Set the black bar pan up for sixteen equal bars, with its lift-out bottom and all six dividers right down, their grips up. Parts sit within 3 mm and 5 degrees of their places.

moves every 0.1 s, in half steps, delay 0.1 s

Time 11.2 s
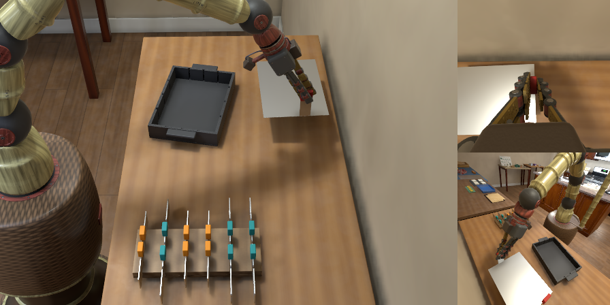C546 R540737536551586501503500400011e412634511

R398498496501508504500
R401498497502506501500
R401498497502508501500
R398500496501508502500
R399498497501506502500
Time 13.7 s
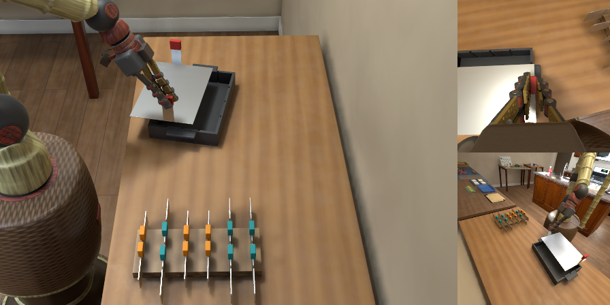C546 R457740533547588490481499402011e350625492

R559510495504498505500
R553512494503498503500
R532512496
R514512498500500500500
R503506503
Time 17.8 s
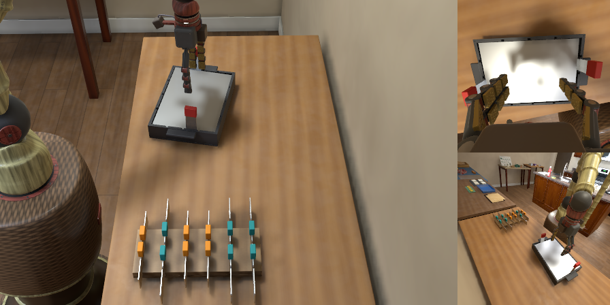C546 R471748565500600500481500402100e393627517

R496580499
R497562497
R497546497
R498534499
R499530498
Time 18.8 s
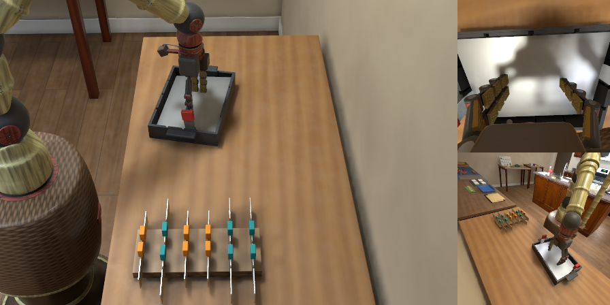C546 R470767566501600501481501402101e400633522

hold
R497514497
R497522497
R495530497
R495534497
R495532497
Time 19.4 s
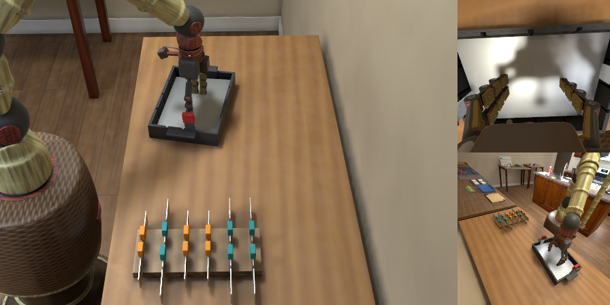C546 R470771566501600501481501402101e402635523

R495526497
R495522497500500500497
hold
hold
hold
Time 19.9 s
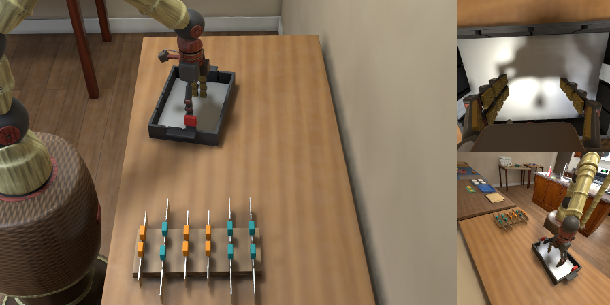C546 R470772566500600500481501402102e403635524

hold
hold
R495504497502500499510
R495482497
R495444497502500499504
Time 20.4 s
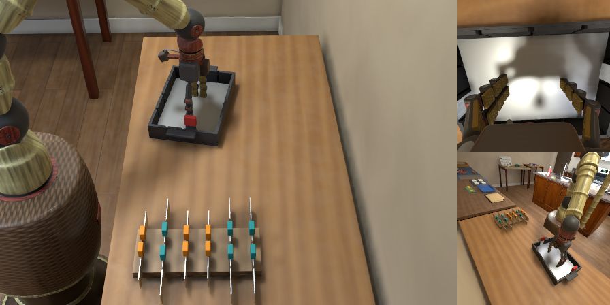C546 R470772566500600501481501402100e402635523

R497402497
R496382493
R500388485
R509410462499498496500
R515438433498496494500
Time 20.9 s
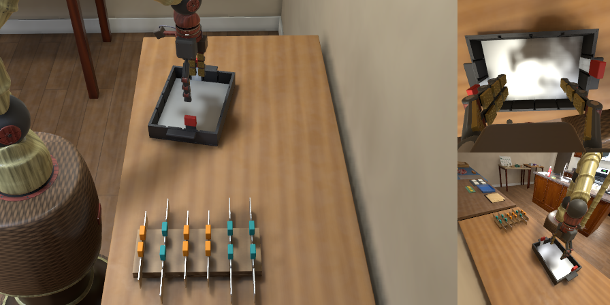C546 R470747564501600502481502402105e390626515

R518466407498496492500
R520486394496496489500
R520498387496496487500
R520500387498496488500
R521500389496496489500
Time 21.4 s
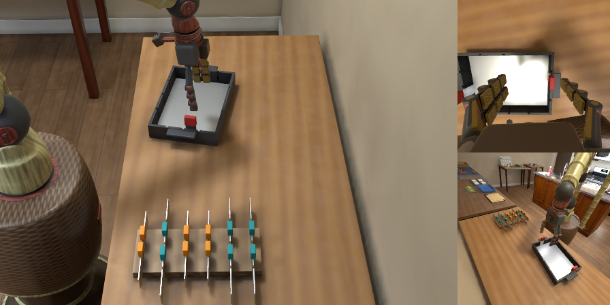C546 R476742538511599501485502401105e381623505

R522500389496496487500
R522500389496496487500
R520498387496496487500
R522498387496496487500
R520500387496496489500
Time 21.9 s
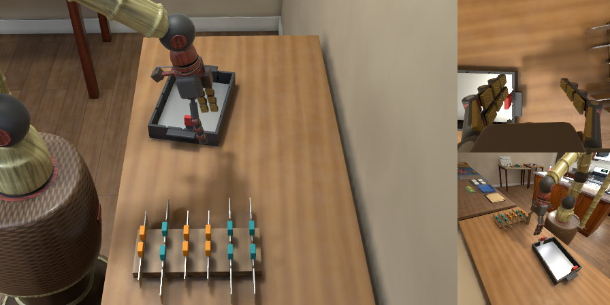C546 R482742508522597501490503401105e377622499

R521502389496496489500
R522500389496496487500
R522500387496496487500
R520500387496496487500
R521500389496496487500
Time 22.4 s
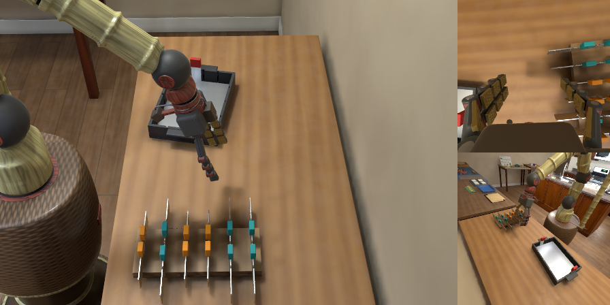C546 R489743478533594501494503400105e379623494

R522500389496496489500
R522500387496496489500
R521502389496496487500
R519504392496498487500
R518508400496498489500
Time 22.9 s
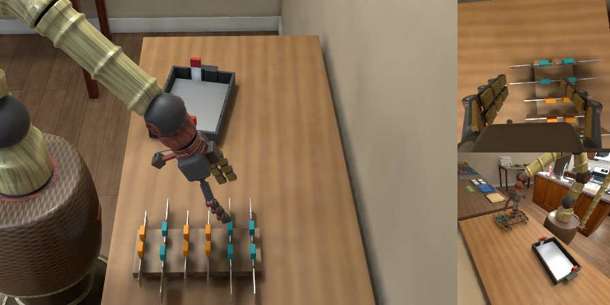C546 R496743445545589501499502400105e385627485

R514516429498498492500
R507522462498500494500
R502514487497500497500
hold
hold
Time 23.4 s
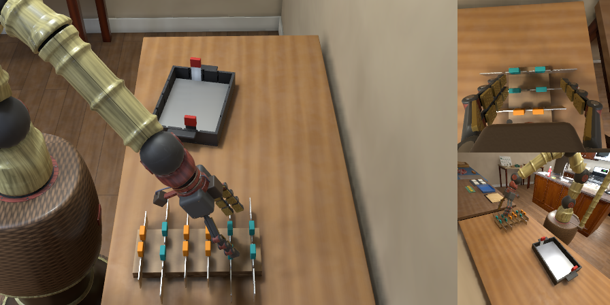C546 R498747435548587501501501400105e390630480

hold
R498498501
hold
R497498503
R498498507
hold
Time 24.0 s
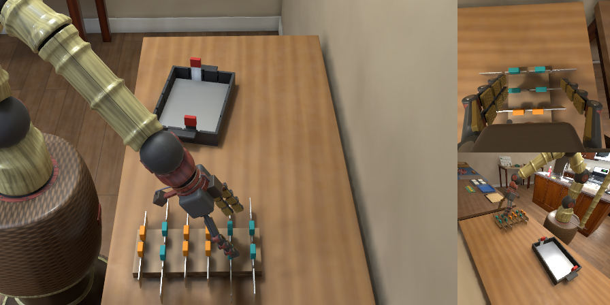C546 R498748435548587500501500400105e390630480

hold
hold
R507498508
R515502516501500498500
R527516519
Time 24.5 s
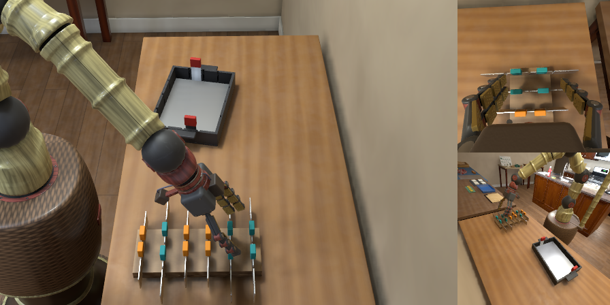C546 R500748437549587501500501400105e391630480

R534532517501498498500
R533540511
R524540503
R517530501
R509520503
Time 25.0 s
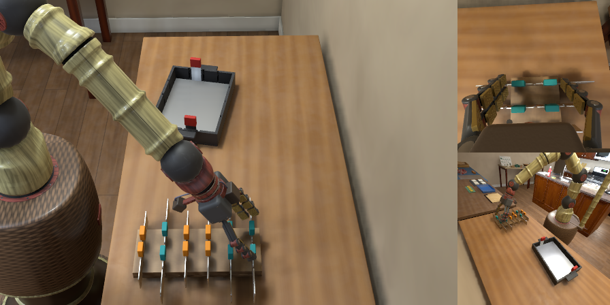C546 R509759439550587502501501400105e400636477

R505504503
hold
hold
R496498501500500500472
hold
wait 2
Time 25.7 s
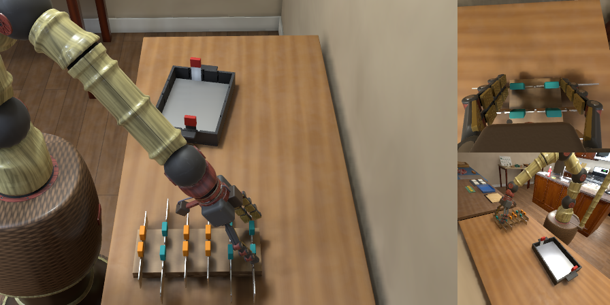C546 R509760439550587502501501400105e401637476

hold
hold
hold
hold
hold
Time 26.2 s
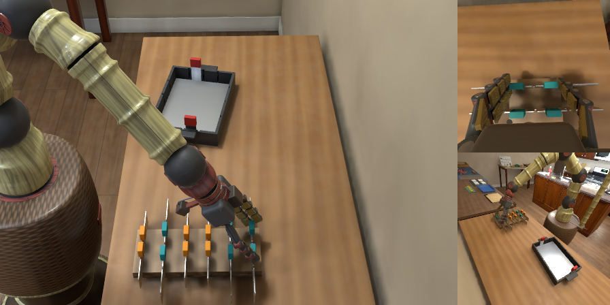C546 R509760439550587502501501400090e401637476

hold
hold
hold
R498480501
R498458501
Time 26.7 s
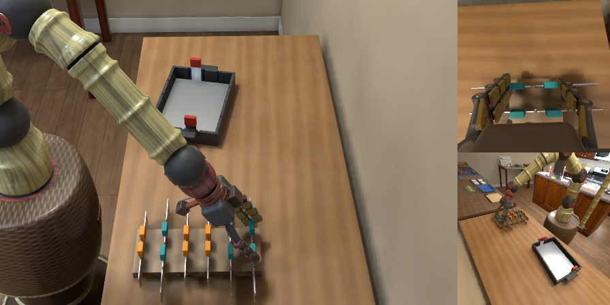C546 R509760439550587502501501400090e400636477

R498426501
R499406504
R495402518
R490414536500502500500
R485444567500504500500
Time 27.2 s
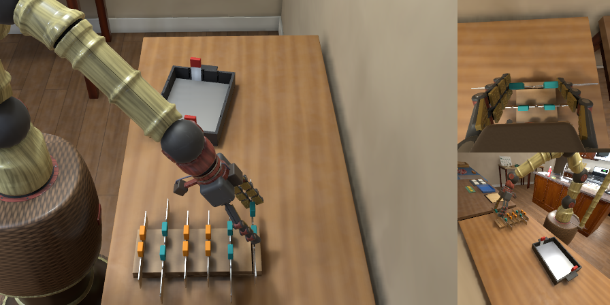C546 R508739442550587502501501400090e390628483

R479474594500504500500
R476492606500504500500
R474496608500504500500
R474500608502504501500
R474500608502504501500
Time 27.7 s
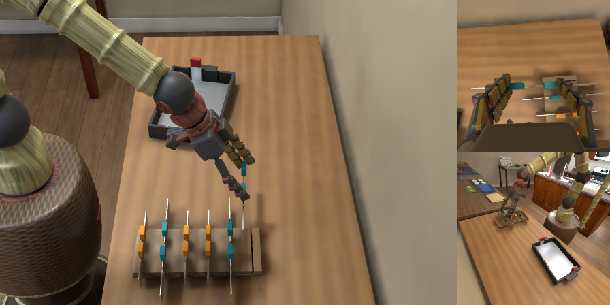C546 R502735468550587498496500400090e379623493

R476500606502504499500
R476500608502504499500
R474498608
R474500606502502501500
R474500606502504501500
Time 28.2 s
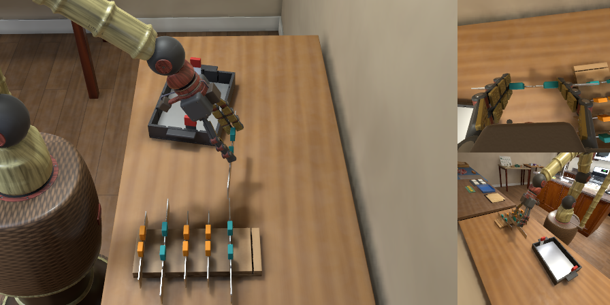C546 R496735497550587496492500400090e371622498

R474502606502504501500
R476500606502504501500
R476500606504504501500
R474500606504504501500
R474502606502504501500
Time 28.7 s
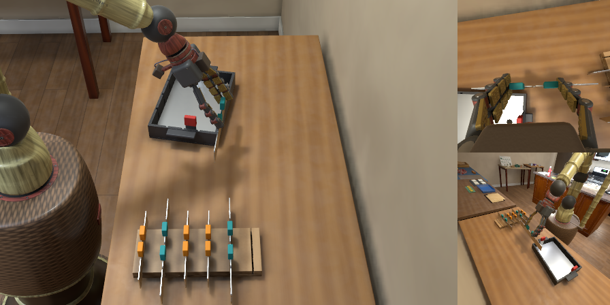C546 R489736526549587494487501401090e370623502

R476502606502504501500
R476502606502504501500
R475502602502504501500
R477500595502504499500
R482500572
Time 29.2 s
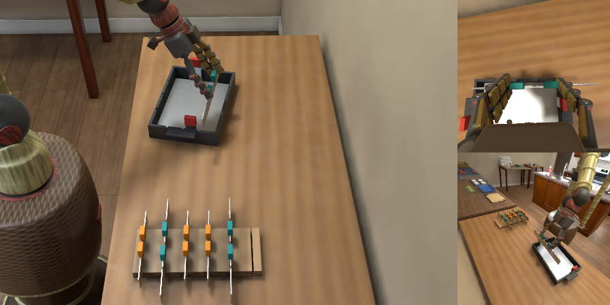C546 R482737555548587492482501402090e375626509

R489498545502502501500
R493498519
R497496503
hold
hold
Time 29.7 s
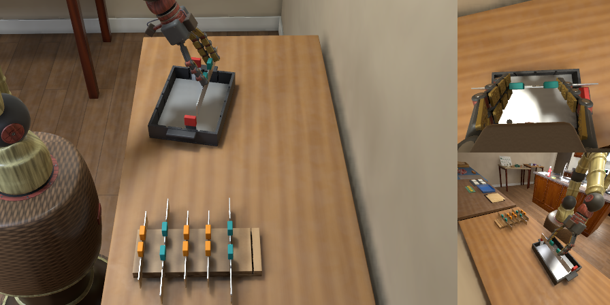C546 R480738564548588492481501402090e377626511

hold
hold
R499496496
R498496494
hold
hold
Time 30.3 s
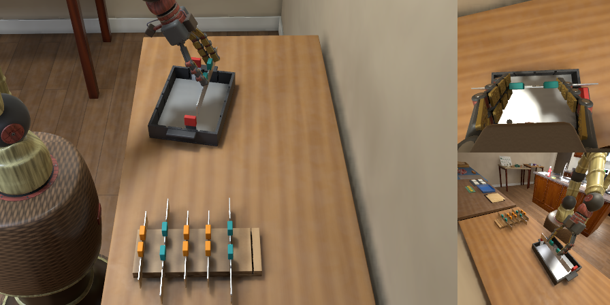C546 R480738564548588492481501402090e377626511

hold
R499508498
R499524496
R499542496
R499548496
R499540496
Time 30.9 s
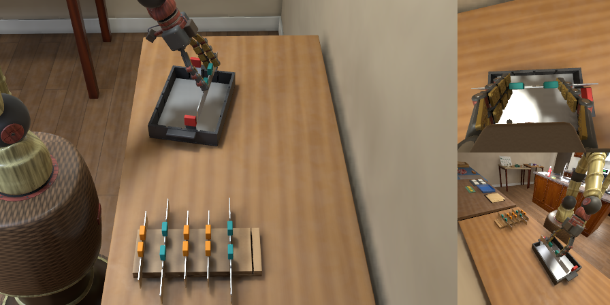C546 R480745564548588492481501402090e380629514

R497528497
R495520497
R498520499
R498520499
R498526499
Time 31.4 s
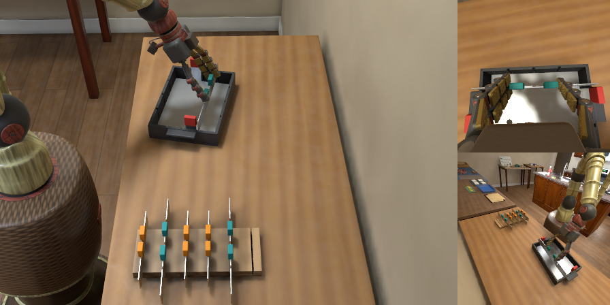C546 R480752563548587492481502402090e382630515

R498522499
hold
hold
hold
R498514499
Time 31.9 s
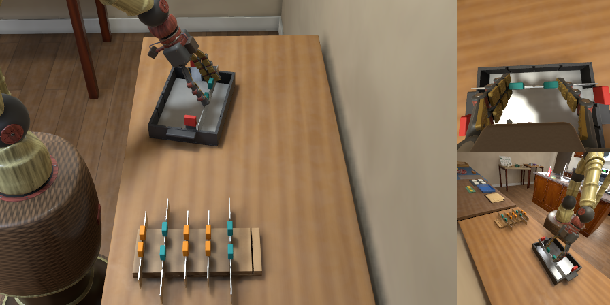C546 R481755563548587493481502402090e383631516

R498524499496500501500
R498532499
R498536499
R498534499497498503500
R498528499
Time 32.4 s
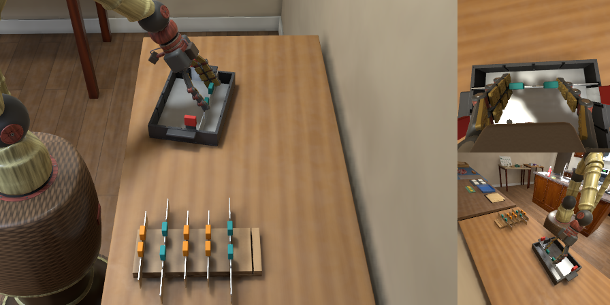C546 R481761563548587492481501402090e385634518

R498522499496500501500
hold
hold
R498510499501500502500
R498500499500500500514
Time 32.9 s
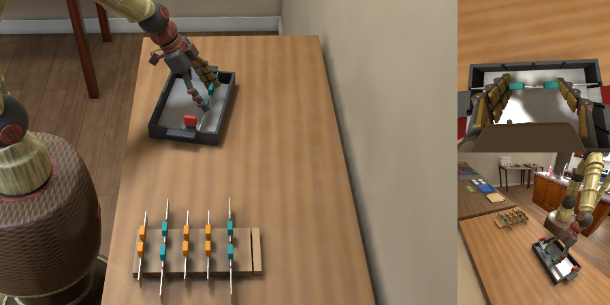C546 R481761563549587491481500402090e386634519

R499498498
hold
hold
hold
hold
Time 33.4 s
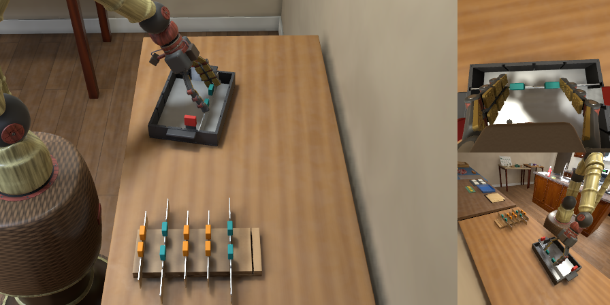C546 R481761564549587491481500402104e385634519

hold
hold
hold
R498482499
R498462499
R498432499
